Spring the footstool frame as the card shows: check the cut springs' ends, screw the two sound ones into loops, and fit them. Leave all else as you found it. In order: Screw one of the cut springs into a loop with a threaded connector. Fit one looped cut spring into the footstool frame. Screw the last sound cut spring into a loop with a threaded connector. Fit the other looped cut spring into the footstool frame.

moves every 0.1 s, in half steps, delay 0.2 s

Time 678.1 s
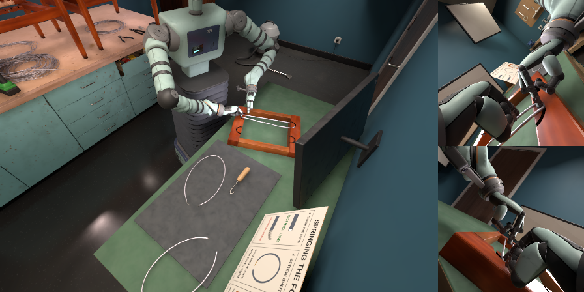C549 R532693482564576513577438484000t518537568i514542605m505536562e445632436 L542688483498586450505550586000t517463568i514460605m505463563e584643585

L487504501
L494502501500502500500
hold
hold
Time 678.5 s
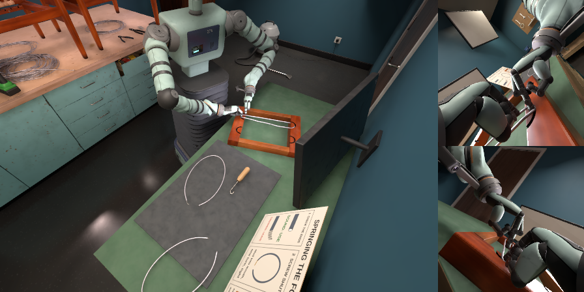C549 R532693482564576513577438484000t518537568i514542605m505536562e445632436 L539689484495586449509552585000t517463568i514460605m505463563e583643585

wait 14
L497500497
L497504497502500500500
L497506497
L494506499502500499500
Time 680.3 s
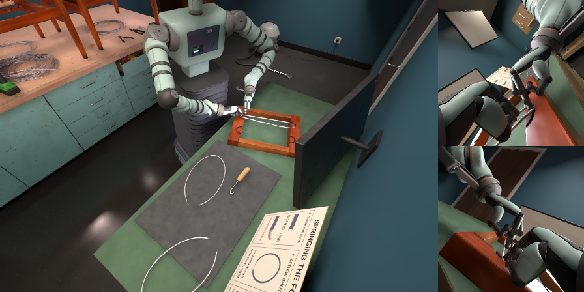C549 R532693482564575513577438484000t518537568i514542605m505536562e445632436 L539690484495586449510552585000t517463568i514460605m505463563e583644585

L496506499
L498506500e503498495
L498506500e503498497
L498506500e498502500
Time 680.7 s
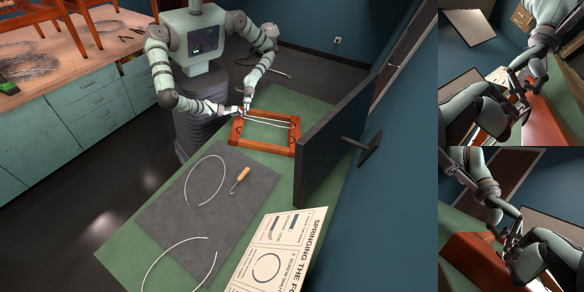C549 R532693482564575513577438484000t518537568i514542605m505536562e445632436 L539691484495586450510550586000t517463568i514460604m505463563e583644584

L498508500e496506501
L498510500e495506503
L500510502e497506505
R494524501e492518506 L499512504e496506507
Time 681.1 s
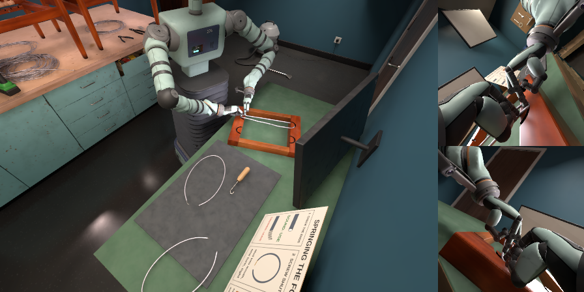C549 R532693482564576513577438484000t518537568i514542605m505536562e445631437 L539692484495586450510551586000t517463568i514459605m505463563e583644584

Re486522507 L501512506502500500500e496504507
L501512506i501504499e496504509
L501512506i501507498
L502512507i502509497
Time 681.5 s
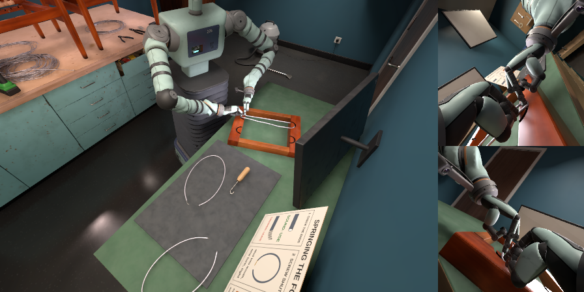C549 R532693482564576513577438484000t518537568i514542605m505536562e444633437 L538692486495586450510551586000t517463568i514455606m505463563e583644586

L502512509i502512497
L502512509i502514496
L502512509
L502510509i503519494
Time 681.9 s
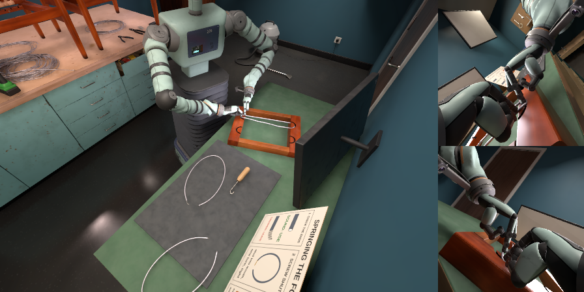C549 R532693482564576513577438484000t518537568i514542605m505536562e443633437 L539693487495586449510551585000t517463568i513449607m505463563e582644588

L503510511i503521494
L503510511i503522493
L502510509i503524492
Li505526491
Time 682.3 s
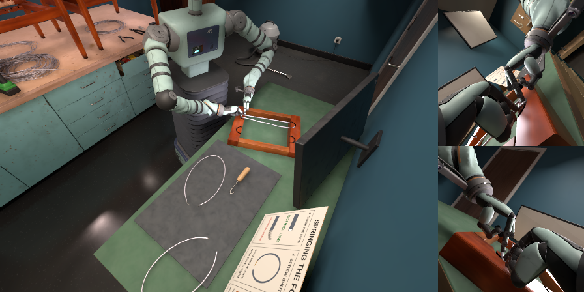C549 R532693482564575513577438483000t518537568i514542605m505536562e443633437 L539693488495586449510551585000t517463568i514448607m505463563e582644589

Li505528489
Li506529488
Li506531487
Li506532486
Li507533485
Li507535483
Li508535482
Li508535482
Li508535482
Li508535481
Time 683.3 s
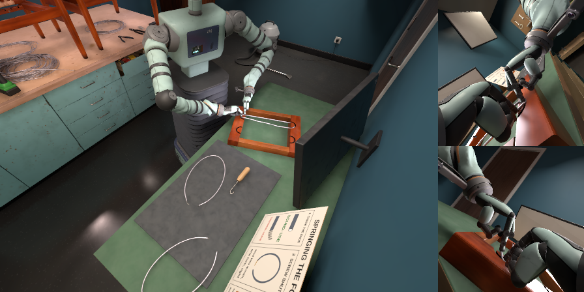C549 R532693482564575514577438483000t518537568i514542605m505536562e444633437 L539693488495586449510552585000t517463568i513452607m505463563e581644589

Li508535481
R494524499 L503512511506498499500i508535481
L501512513508492500500i508536480
L501512513510490500500
Ri507471483 L501514513513490499500
L499514512513488499500i508534480
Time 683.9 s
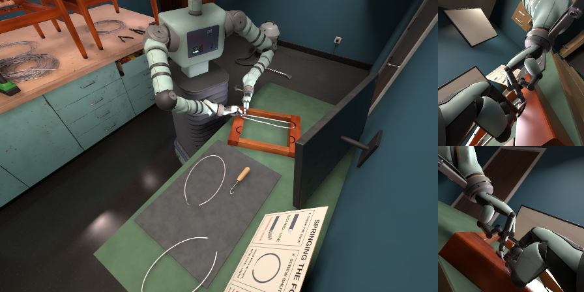C549 R532693482564575514577438483000t518537568i514542605m505536562e443633437 L538693488496587450507550586000t517463568i513453606m505463563e581645589

L499514514512488501500
R496524499 L499514514512490501500
L497510512511490498500i505522485
R494524499 L497510512510490500500i505521486
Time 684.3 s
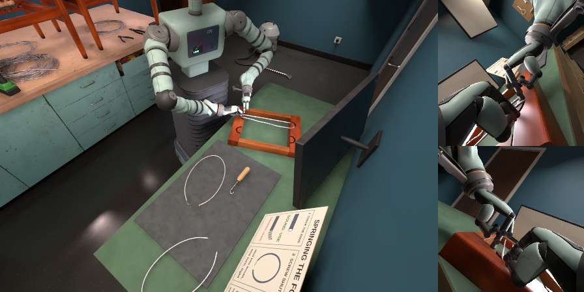C549 R532693482564576514577438483000t517537568i514541605m505536562e443633437 L538693490500590456500544590000t517463568i515464603m505463563e581646588

L497510514508490500500i505521486
R494524499 L497510514508492500500i505521487
Ri506473484 L497510514508492502500i505522487
L497510512508490502500
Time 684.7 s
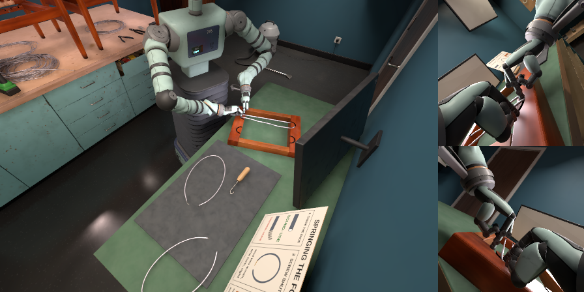C549 R532693482564576514577438483000t517537568i514540605m505536562e444633437 L538693490504592460494540591000t517463568i515461604m505463563e580648587

R494524499i506474484 L497510512508490500500e492510498
Ri506474483 L497510512508492500500e495506497
Ri506474484
hold
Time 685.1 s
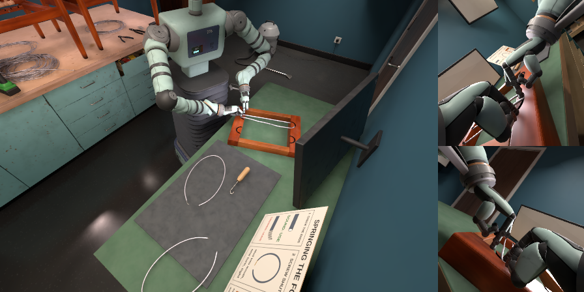C549 R532693482564576514577438483000t517537568i515540604m505536562e444633437 L538693491505593464487536592000t517463568i514458605m505463563e578649586

Li506526485
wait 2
Li506527484
hold
Li506528483
hold
Ri506474484 Li507528483
L498510510i507529482
L499506506
L501502504
R494524501 L502498500i507529482
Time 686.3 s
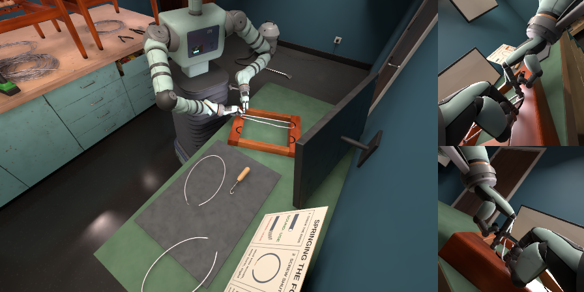C549 R532693482564576514577438483000t517537568i514541605m505536562e444633437 L538693491506593465487536592000t517463568i514458605m505463563e578650586

L502494499
L502488499504504501500
L502482499506510501500
L504480493508514500500i500499501
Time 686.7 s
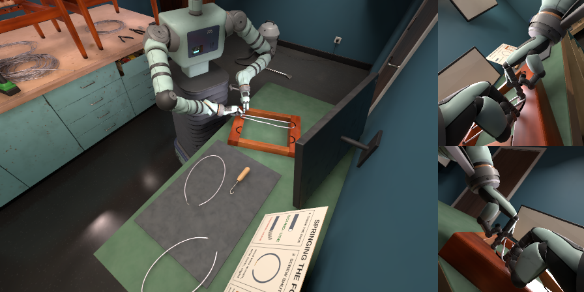C549 R532693482564576514577438483000t517537568i514541605m505536562e443633437 L538693489505594466487535593000t517463568i515463603m505463563e578650584

L503482486508514500500i498489506
L503490480508514500500i498487506
L502496476510516500500i498491504
L502498476510516500500
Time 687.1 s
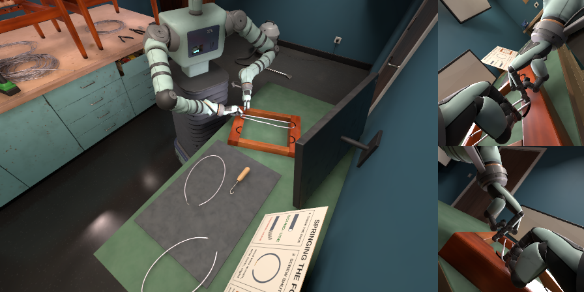C549 R532693482564576513577438484000t517537568i514541605m505536562e443633437 L539689489502595470495530595000t517464568i516469601m505463563e584644580

L502498476508514500500
L500500484
L498504493502504500500
L495506497
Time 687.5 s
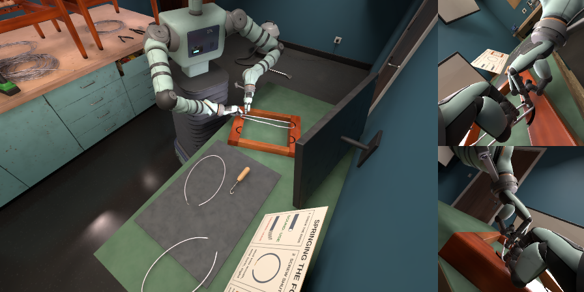C549 R532693482564576513577438484000t517537568i514541605m505536562e443633437 L539689483499597477506523597000t517463568i514460605m505463563e588638572

L497508497
L499506498
L496504499
L496504499
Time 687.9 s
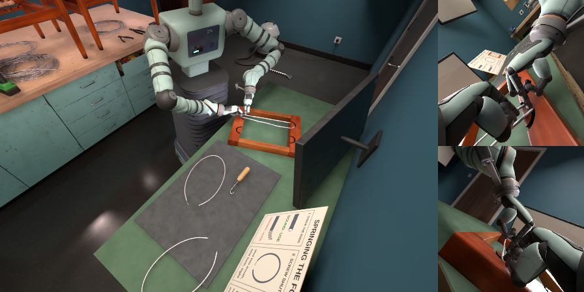C549 R532693482564576513577438484000t517537568i514541605m505536562e443633437 L539691482498597478508523597000t517463568i514460605m505463563e588639571

L498504500
L496502499
L496502501
L499502504
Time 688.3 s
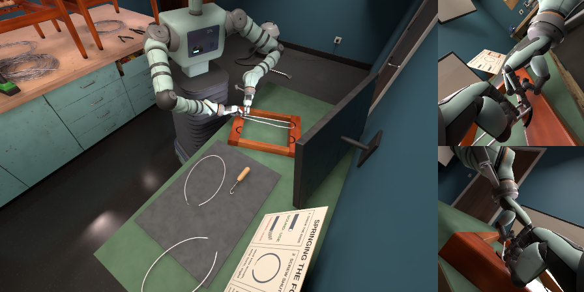C549 R532693482564576513577438484000t517537568i514541605m505536562e443633437 L539692482498597477508523597000t517463568i514460605m505463563e587639571

L499500506502500500500
L499500506
L501500506502500499500
hold
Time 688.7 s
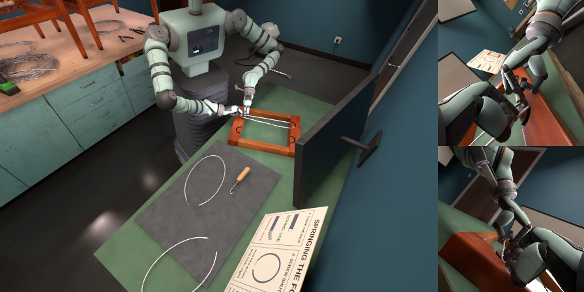C549 R532693482564576513577438484000t517537568i514541605m505536562e443633437 L538692483498597478508522597000t517463568i514459605m505463563e587639571

hold
Li501504499
Li501505498
hold
L500502502
Li500504499
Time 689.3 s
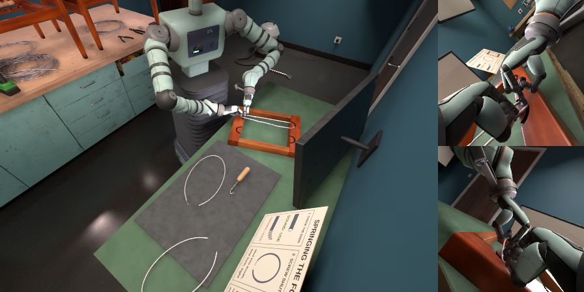C549 R532693482564576513577438484000t517537568i514541605m505536562e443633437 L539692484499598479508521597000t517463568i514457606m505463563e588639572

L501500504502496500500i501505498
L501500506502494500500i501506498e500500500
L500500508502494499500i501506498
L500498508502494499500i501508497
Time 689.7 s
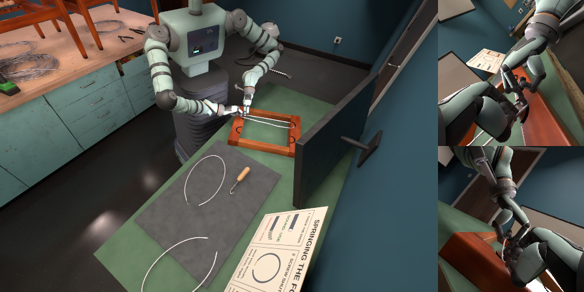C549 R532693482564576513577438484000t517537568i514541605m505536562e443633437 L538692484499598479507521598000t517463568i514456606m505463563e587639572

L500498508502494500500i501509497
L500498510502494500500i502512496
L500498510502492500500i502512496
R494524499 L500500510502492499500i502514495
